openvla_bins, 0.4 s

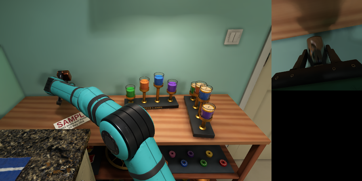R -427 -5 1002, -7 7 99, -99 7 -8, 57. Base. Camera 609, -2 -85 -53

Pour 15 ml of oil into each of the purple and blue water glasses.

180 105 95 117 129 127 119 128 128 128
